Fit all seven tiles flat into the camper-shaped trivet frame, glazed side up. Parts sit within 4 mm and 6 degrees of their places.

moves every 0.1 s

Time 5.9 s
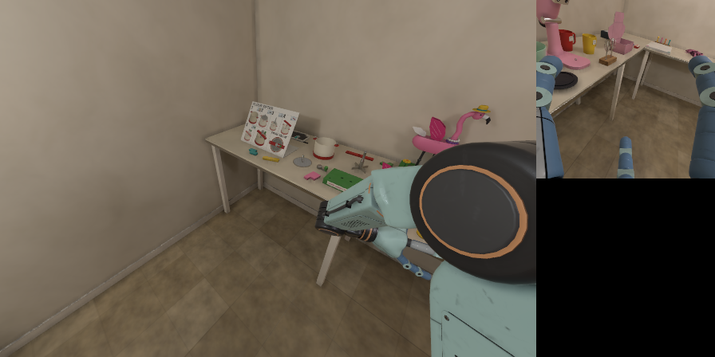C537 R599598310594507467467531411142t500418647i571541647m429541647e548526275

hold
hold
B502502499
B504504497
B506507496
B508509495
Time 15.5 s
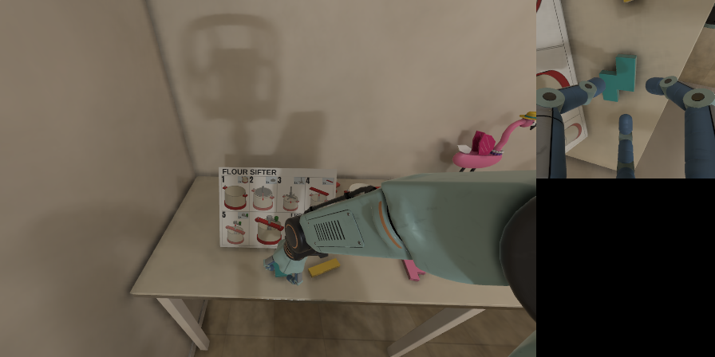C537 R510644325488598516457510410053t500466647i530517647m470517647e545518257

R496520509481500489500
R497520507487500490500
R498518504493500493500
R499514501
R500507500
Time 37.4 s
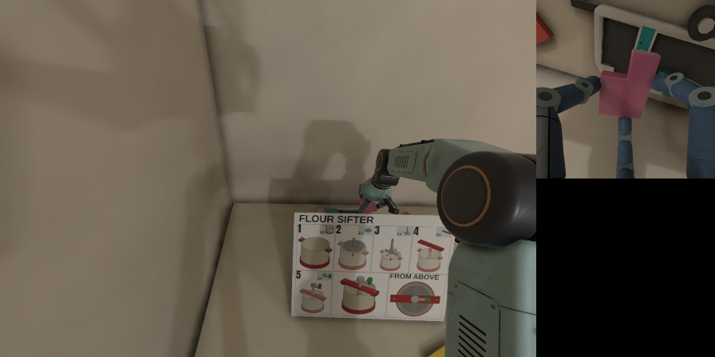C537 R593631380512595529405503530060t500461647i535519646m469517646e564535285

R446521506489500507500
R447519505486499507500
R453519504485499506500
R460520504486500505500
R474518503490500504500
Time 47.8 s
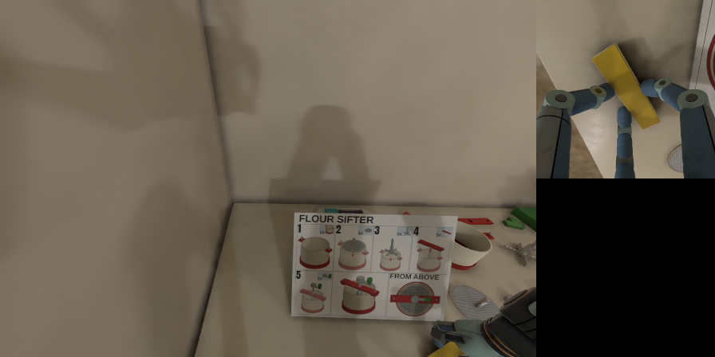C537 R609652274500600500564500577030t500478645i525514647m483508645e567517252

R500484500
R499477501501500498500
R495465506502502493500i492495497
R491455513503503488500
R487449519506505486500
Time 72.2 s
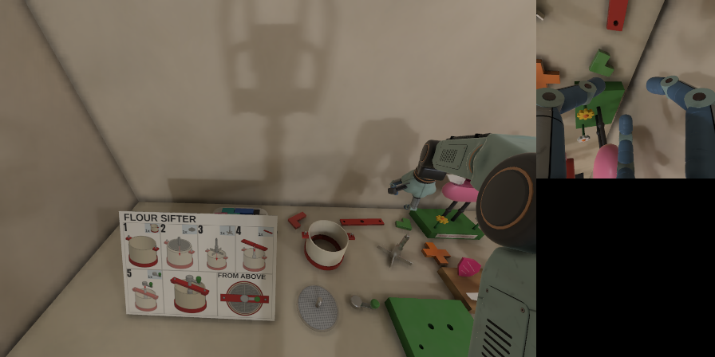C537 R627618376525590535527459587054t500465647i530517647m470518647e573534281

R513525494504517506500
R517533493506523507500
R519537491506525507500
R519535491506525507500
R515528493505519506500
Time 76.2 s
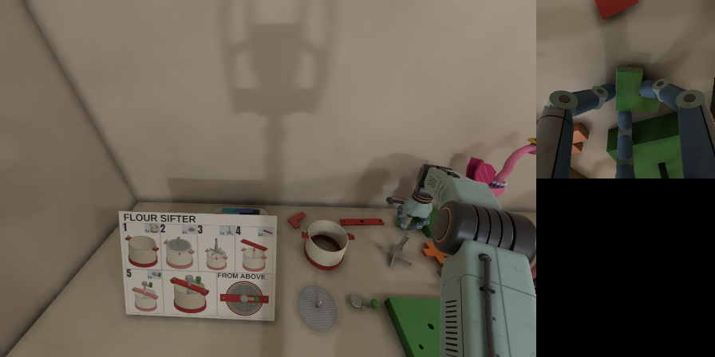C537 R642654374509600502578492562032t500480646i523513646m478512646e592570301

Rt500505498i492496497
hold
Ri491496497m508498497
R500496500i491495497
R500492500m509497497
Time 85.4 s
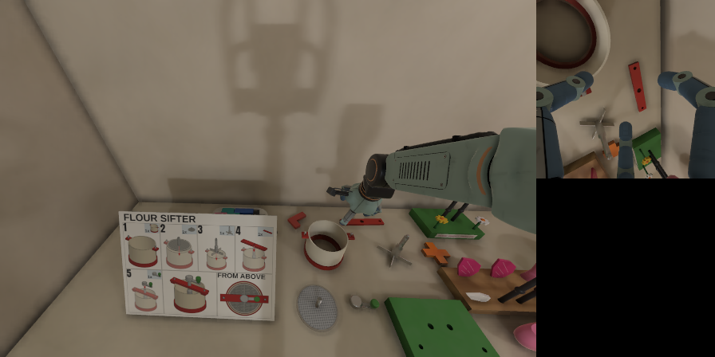C537 R568614357506591541567466566081t500451647i542524646m458524646e554516253

R555499476497500492500
R554501476496500492500
R556504477495500491500
R555507479496500492500
R556511482496501492500
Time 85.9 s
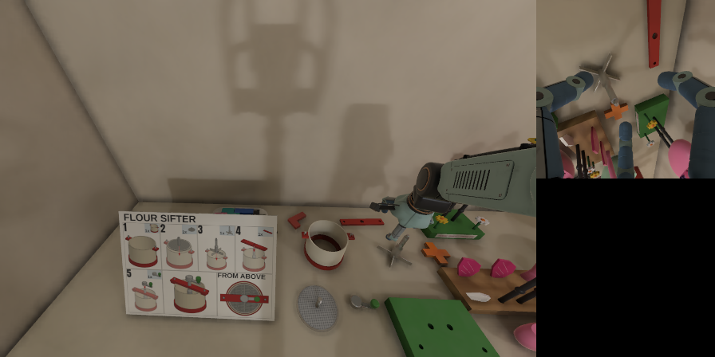C537 R598614343519591536561460568081t500451647i542524646m458524646e556515251

R557514486496501493500
R556518492496502494500
R555523496497504495500
R555528502498505496500
R552530506499506498500
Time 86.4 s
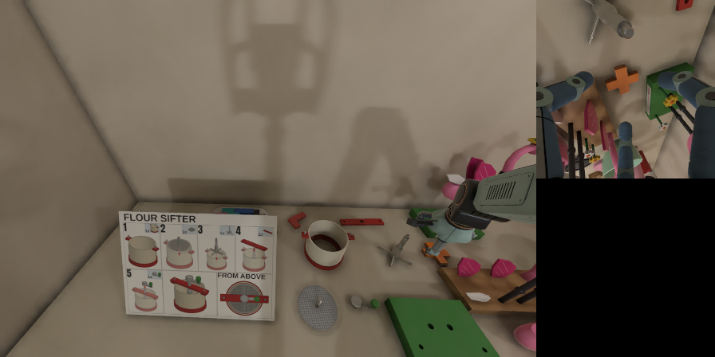C537 R632625338530591529561458568081t500451647i542524646m458524646e568521262

R546531508500506498500
R539530509501506498500
R527525508501504499500
R516519506501502500500
R507510503
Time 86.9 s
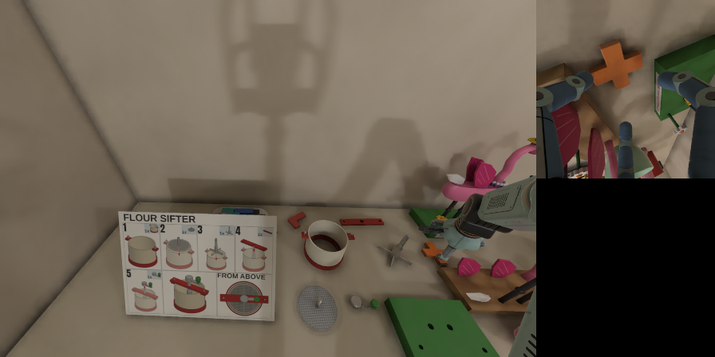C537 R650639341534590527566457562081t500451647i542524646m458524646e580531273

R502504501500501499500
hold
R499500501500500500500
hold
R500500500
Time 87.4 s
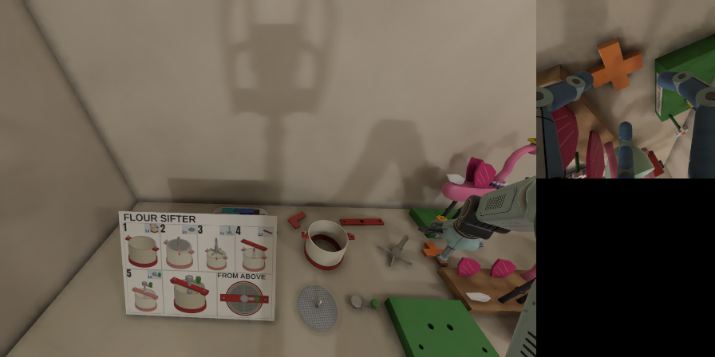C537 R650640342534590527566457561081t500451647i542524646m458524646e581531274

R501501500499500501500
R503504503494500504500
R505509506489501509500
R508513509485501514500
R510516509484501517500
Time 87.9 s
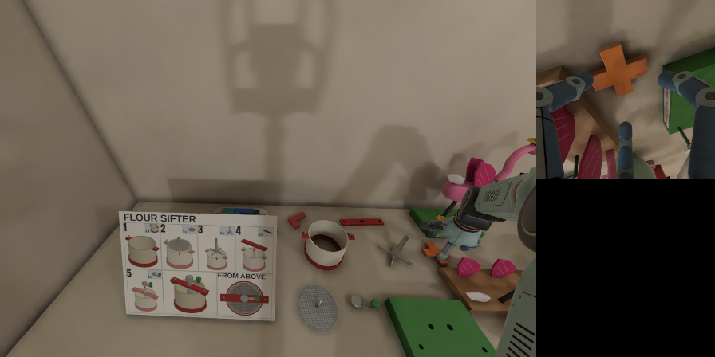C537 R652644343523597513571475566081t500451647i542524646m458524646e587539280

R509518508488500518500
R506519506493499517500
R502517503497499510500
R501513500499500503500
R499507500
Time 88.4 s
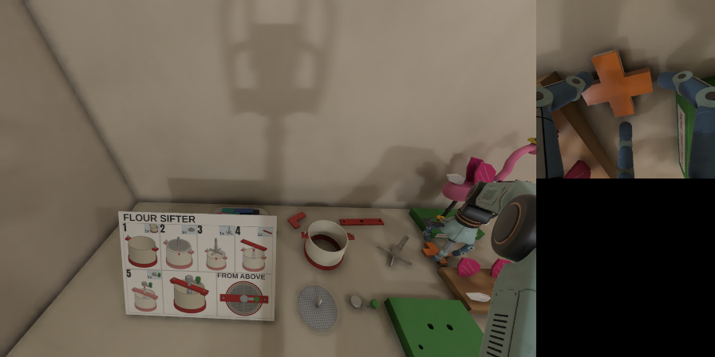C537 R654653345500600500573500568081t500451647i542524646m458524646e599555288

hold
hold
hold
R500500499t500505500i496497500m504497500
R499501499
R500501500500501500500t500505500i496498500m504498500
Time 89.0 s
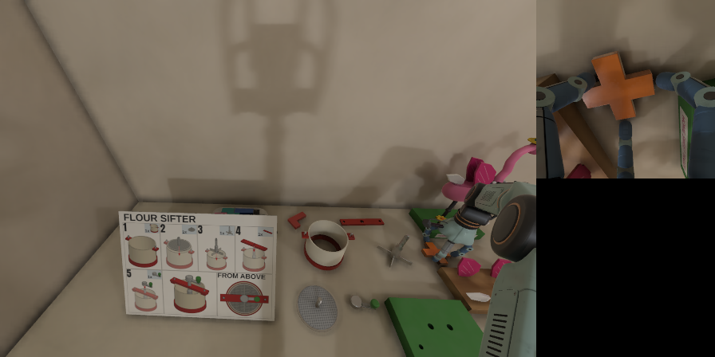C537 R654654345500600500574500568075t500454647i540522646m461522647e599555288

Rt500500499i496498500m504498500
R500500500t500499500i496498500m504498500
Ri496498500m504498500
Ri500501500m504498500
Ri501501500m504498500
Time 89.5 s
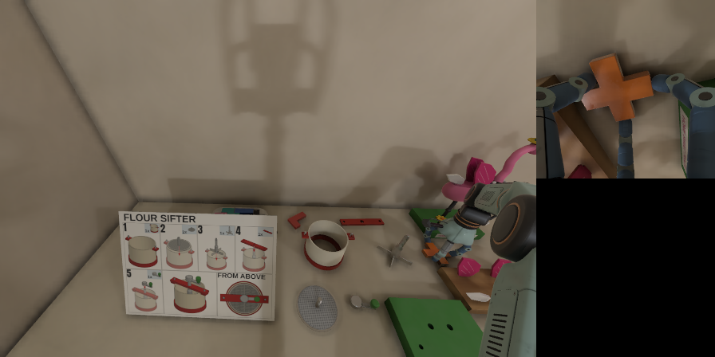C537 R654654345500600500574500567069t500454647i536521646m466520647e599555288

Rt500502500i498499500m502499500
Rt500506499i493495499m505497499
Rt500509498i489493497m509495497
Ri490494498
Rt500509499i490494498m510494497
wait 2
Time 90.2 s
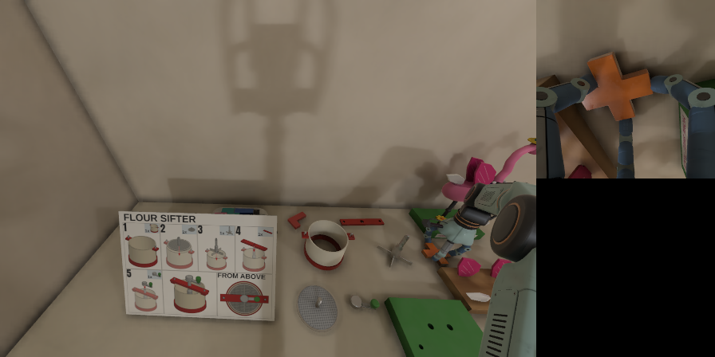C537 R654654345500600500574500567063t500457647i534520646m468519646e599555288

R500496500
R500492500
R500485500
R500478499
R500465500
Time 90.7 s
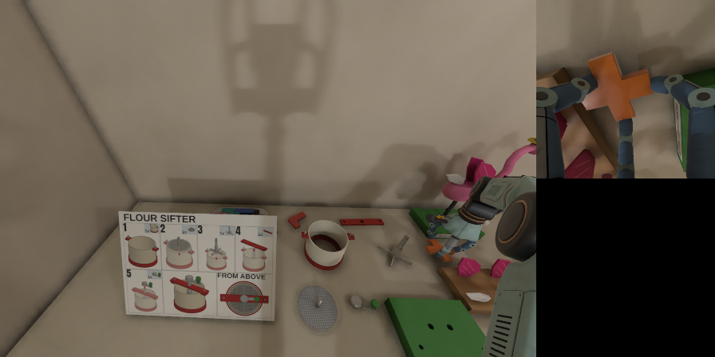C537 R654646345500600500574500567063t500457647i534520646m468519646e598553286

R499454500
R497446501501500500500
R493444502502500499500
R481448506503500494500
R468455510505500489500i489495498
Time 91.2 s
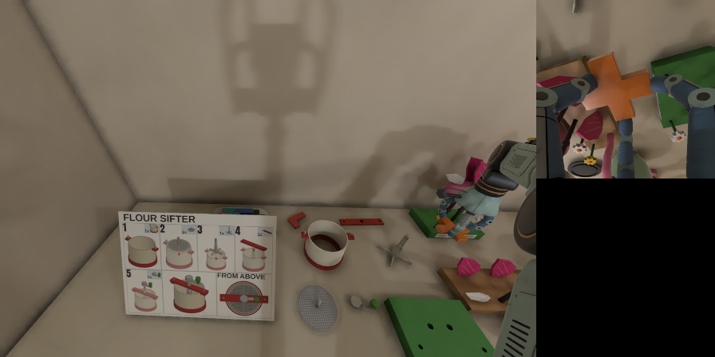C537 R650620347504600503574495567063t500457647i534520646m468519646e590541281

R455468514509500487500
R448483517512500488500
R445492518514500491500
R445496518515499495500
R445499519514498499500
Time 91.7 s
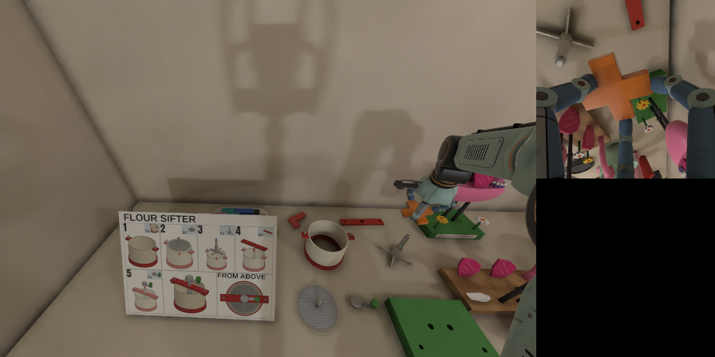C537 R620610358523593528570464562063t500457647i533520647m468519646e568524268

R445501520511498502500
R445503520508499504500
R446504520506499506500
R451505518503498506500
R457504516502498505500
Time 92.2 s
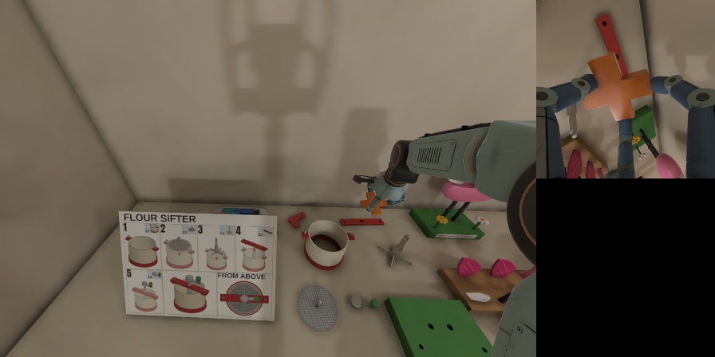C537 R594612368517591539571462559063t500457647i533520647m468519646e559522266

R467503513502499504500
R479502508501499503500
R490501503
R497500501500500501500
R500500500500500501500
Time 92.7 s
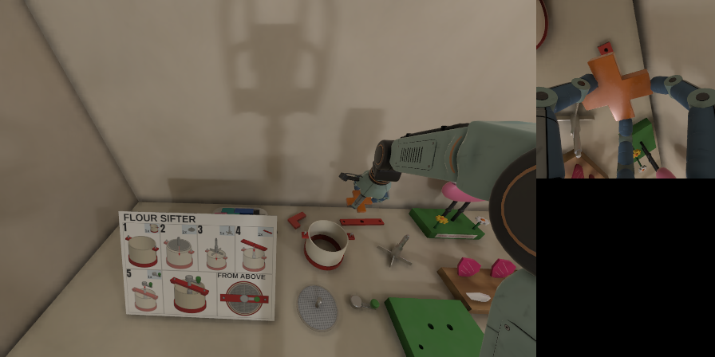C537 R583613372512591541572464559063t500457647i533520647m468519646e558522267

hold
hold
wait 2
B500501500
B500505500
B500511500
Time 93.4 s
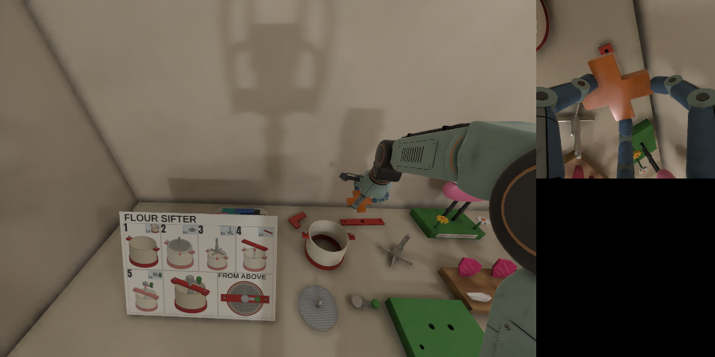C537 R583613371512591541572464559063t500457647i533520647m468519646e558522267

B500517500
B500522500
B500527500
B499530500
B499533500
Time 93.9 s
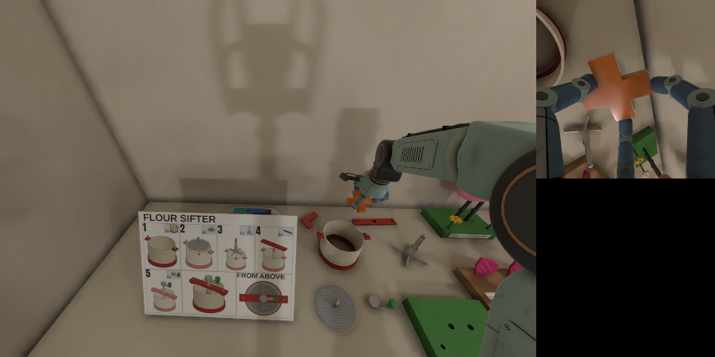C537 R583613371512591541572464559063t500457647i533520647m468519646e559522267

B500534499
B500535499
B500535500
B499534500
B499532500
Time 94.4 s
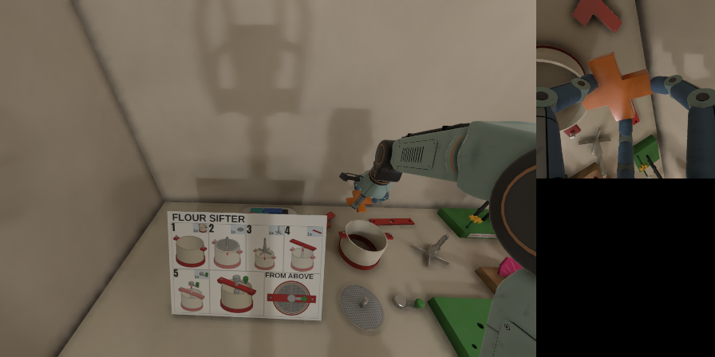C537 R583613371512591541572464559063t500457647i533520647m468519646e560522267

B500529500
B500525500
Ri491494497m509495498 B500521500
B500516500
B500510500
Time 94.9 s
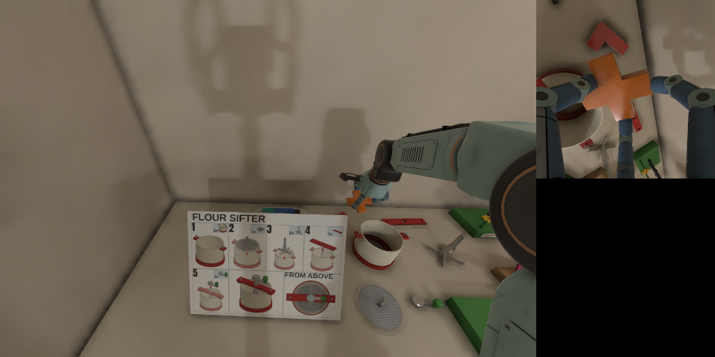C537 R583613371512591541572464559063t500457647i533520646m468519646e559522267

Rm511494498
hold
hold
hold
hold
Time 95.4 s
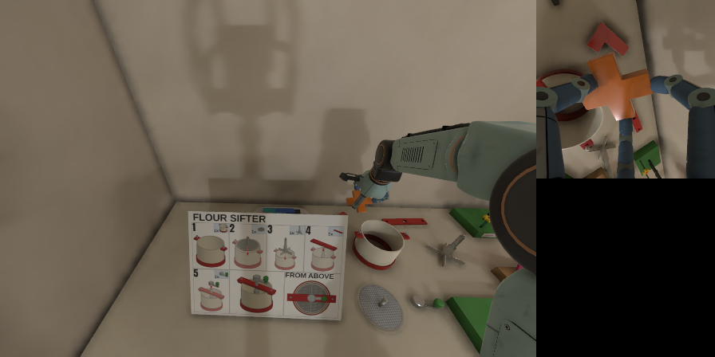C537 R583613371512591541572464559063t500457647i533520646m468519647e558522267

hold
hold
R494504502499500501500
R486509505498500502500
R477516509496500503500
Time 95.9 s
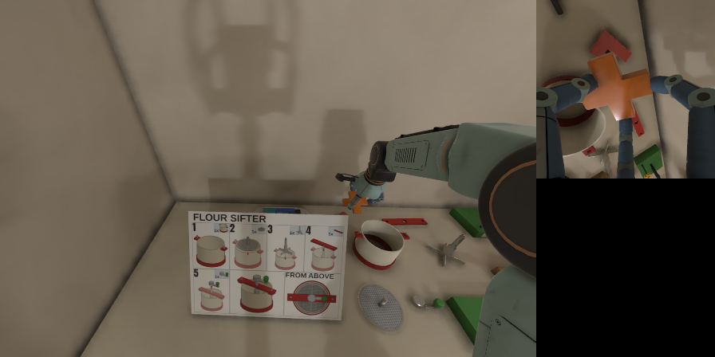C537 R579616373510592539573467560063t500457647i533520646m468519647e557523269

R468521513494499505500
R462525515493499505500
R457527516491499505500
R456526517490500505500
R454525518489500504500
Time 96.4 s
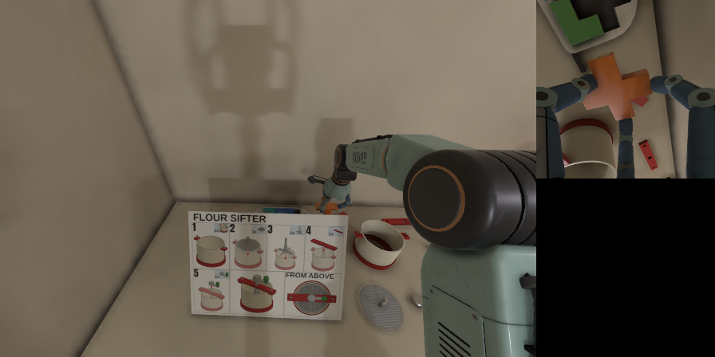C537 R557630381502597523575484564063t500457647i533520646m468519647e554533284

R453523519487500503500
R453521519486500502500
R460522516488500501500i490496498m510493497
R470523512490500500500
R483521507
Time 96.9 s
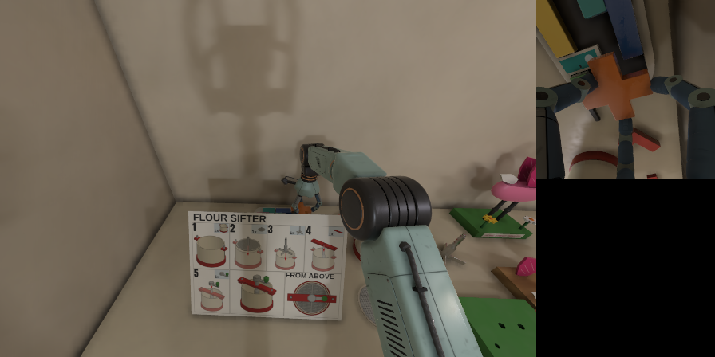C537 R536643388500600500575499566063t500457647i533520646m468518647e545556303

R493517503498499500500m509495498
R499508501
R501503500501500501500
R501500500i491495498m510493497
hold
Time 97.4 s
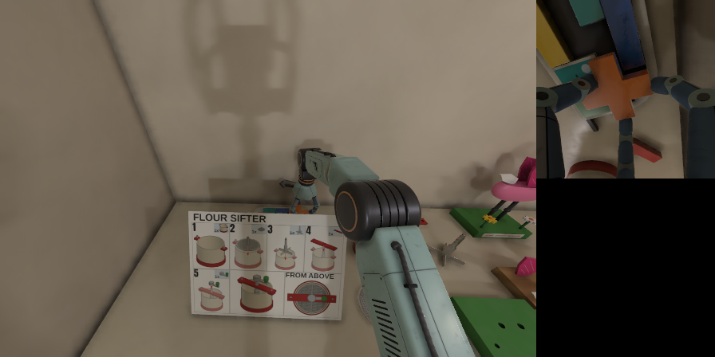C537 R535646389500600500575500566063t500458647i533521646m468519647e544559305

hold
R500501501
R501503501500499500500
R501504501
R500504500
R500504500
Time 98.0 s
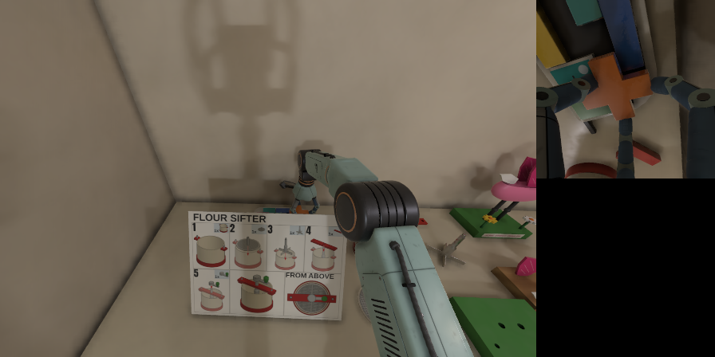C537 R535648389500600500574500567063t500457647i533521646m468519647e544560306

R500504500
R499502499
R499501499
R499500499
Ri491494498m510494497
hold
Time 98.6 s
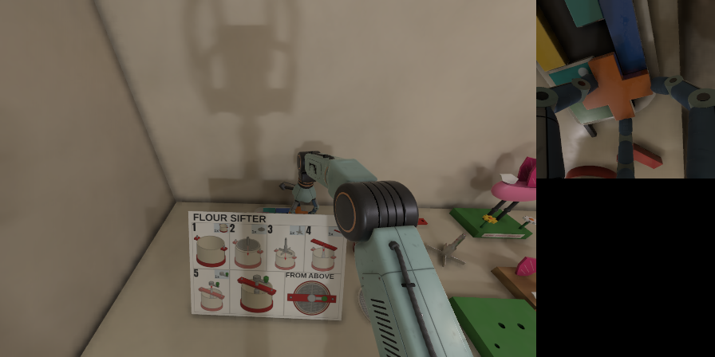C537 R535649389500600501574500567063t500457647i533521646m468519647e544560306

hold
R500501500
R499502500
R499502500
R500502500
R500503500
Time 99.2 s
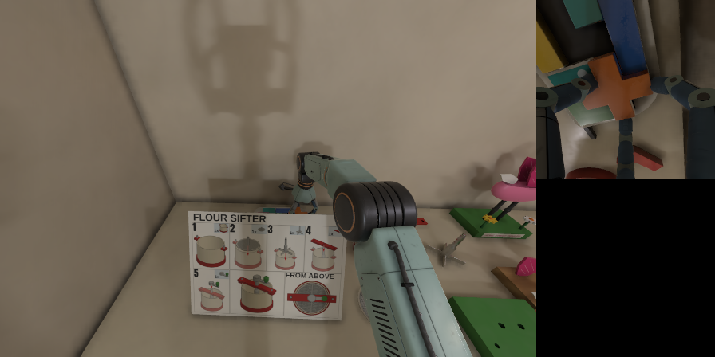C537 R535650389500600501574500567063t500457647i533520646m468519647e544560306

R500504500
R501503501
R502501502
hold
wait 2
Rt500504499i495497499m506497499
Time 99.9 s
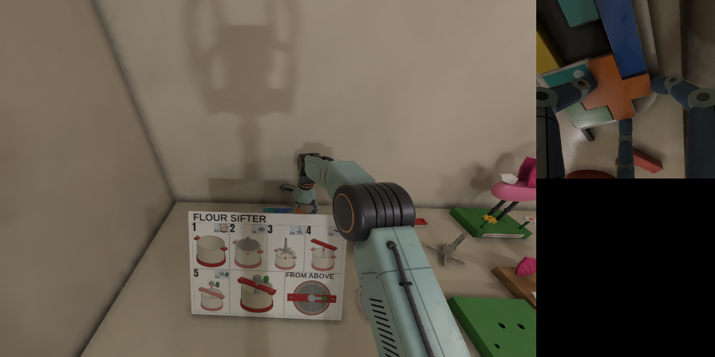C537 R535651390500600500574500567063t500457647i533520646m468519647e544562307

Rt500501500i500500501m501500500
Rt500498500i502501500m498501500
Rt500496500i503502500m496502500
Rt500492500i508504500m490506500
Rt500493500
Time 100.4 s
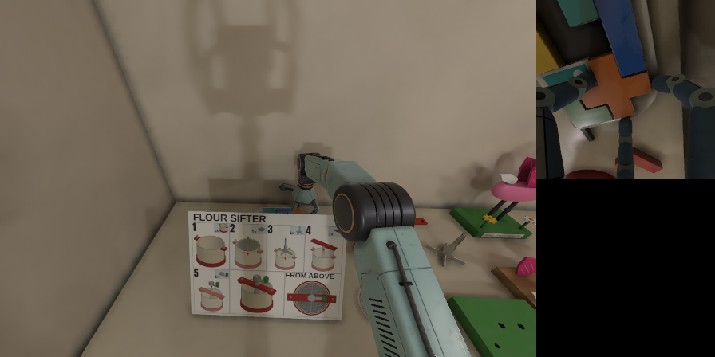C537 R535651390500600501574500567073t500452647i537522647m463521647e544561307

Rt500498500
Rt500502500
hold
hold
hold
R500495500
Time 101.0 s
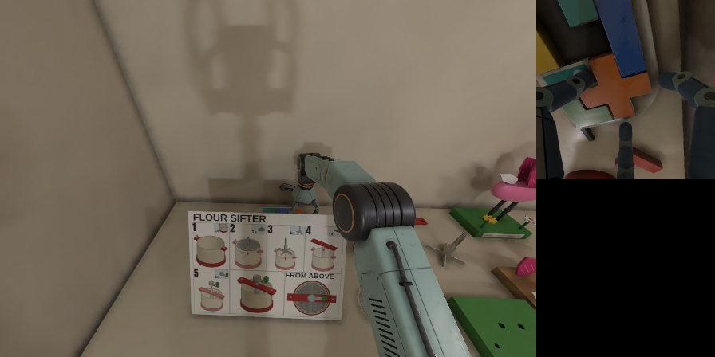C537 R535651390500600500574500567082t500451647i542525647m457525647e544561307

R500488500
R500479500
R501475498
R504475487499503500500
R507480476499507500500
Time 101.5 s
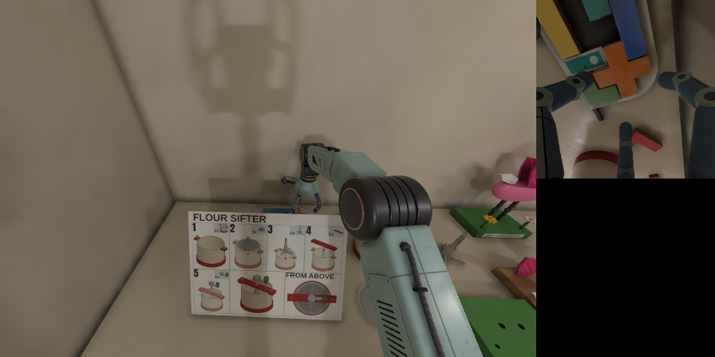C537 R536641387500600500575500566082t500451647i542525647m457525647e545555303

R507488476500507500500
R505496481500505500500
R502500490
hold
hold
R500500500
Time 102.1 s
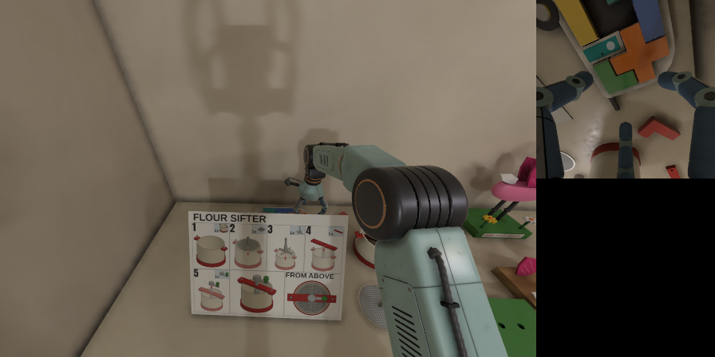C537 R538638379500600500580500560082t500451647i542525647m457525647e546546297

Rt500495501i505502501m496502501
Rt500484502i514507502m487507502
Rt500475501i523513501m478512501
Rt500477499i523513498m477513498
Rt500483497i516509497
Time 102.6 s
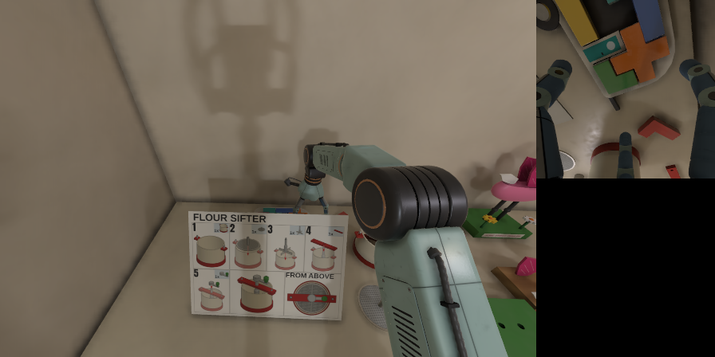C537 R538638379500600500580500560136t500424648i566538648m434538648e546546297

Rt500491498
Rm497502499
hold
hold
R505501500501508500500t500506500i494497500m506497500
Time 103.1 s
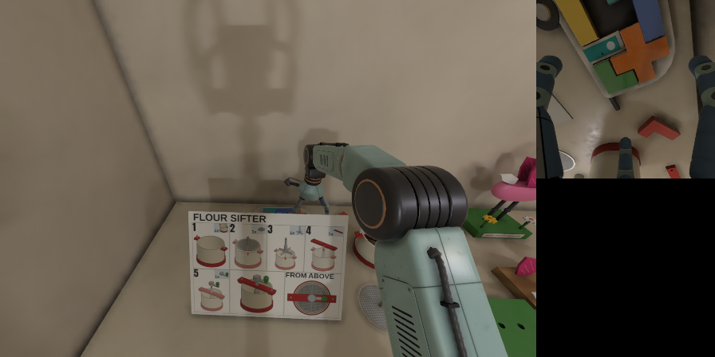C537 R538638379500600500581500559142t500418646i571541646m429541646e546546297

R511502500503518500500t500513500i489494500m511494500
R516502500504526501500t500512500i489494500m510494500
R520503500505532501500t500509500i490494500m510494500
R522503500505535502500t500506500i490494500m510494500
R523504499505536503500t500505500i490494500m510494500
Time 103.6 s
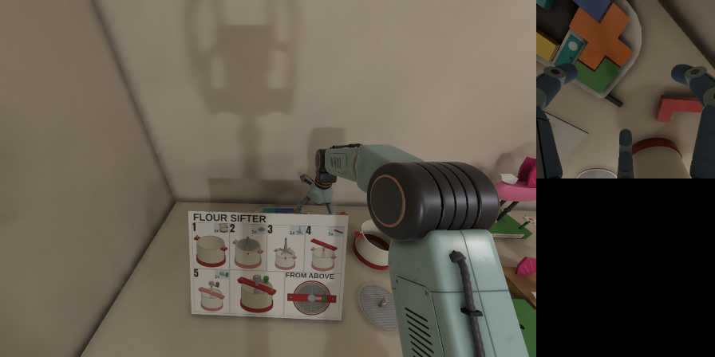C537 R548639380500600509600500507110t500435647i554531647m446531647e550543294

R523503499505536503500t500505500i490494500m510494500
R522503500504536503500t500507500i490494500m510494500
R522504501503536503500t500508500i490494500m510494500
R522504500503535503500t500509500i490494497m510494497
R522503500503535504500t500509500i490494493m510494493
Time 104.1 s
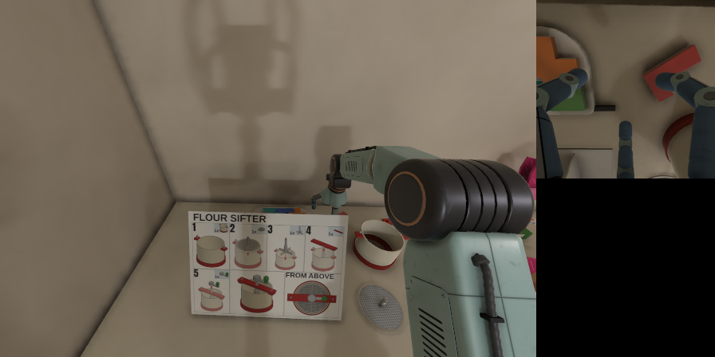C537 R560641380502599515582507443079t500446647i538522645m462522645e554540292

R522503500503536504500t500509500i489494488m510494489
R522504501502536504500t500508500i493496491m507496491
R521503501501533504500t500511493i496498494m504498494
R517502501501526503500t500512489i498499497m503498496
R512502500501519502500t500512488
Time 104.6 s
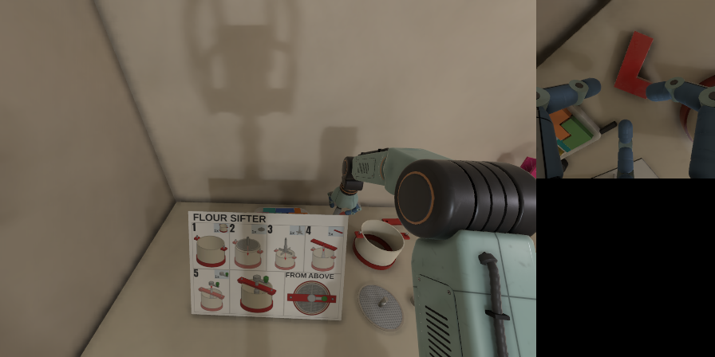C537 R571643380504598517536514408052t500463639i528516633m472516633e558541292

R506501500501511501500t500507497i496498498m504498498
Rt500499501i500500499m501500499
R500500500t500500498
Rt500501498i499499499m501500499
R500501500499499500500t500500499i501500500m499500500
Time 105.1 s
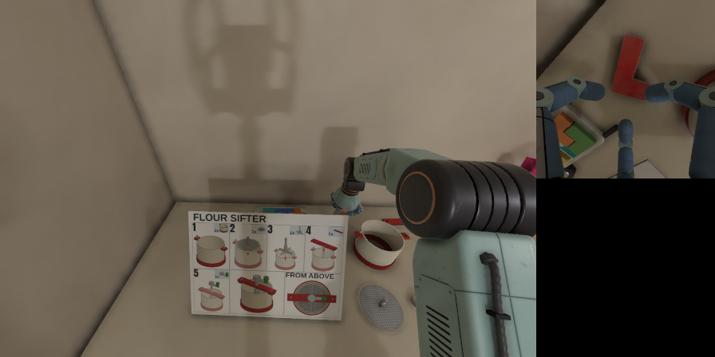C537 R572643380505598517530515406047t500467635i527515632m474515632e559541292

R500505501496499501500t500501499i499500500m500500501
R500511503494500501500t500501498i501501501m499500501
R500517505491500502500
R499521506489499503500
R500520505491500503500
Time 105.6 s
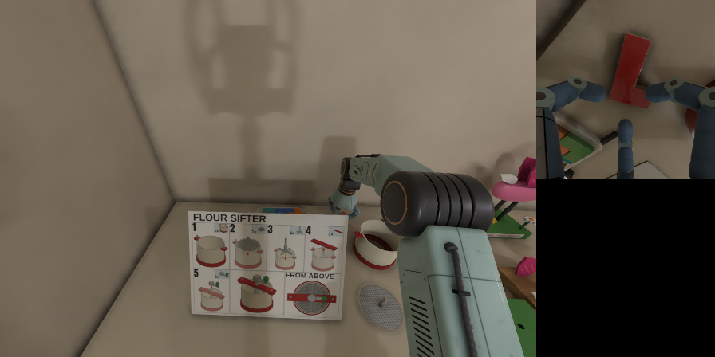C537 R572651382501600502531502405047t500468633i527516633m473515633e560551300

R500516502
R500513500499500500500
R500510500
R500506500
R500502500
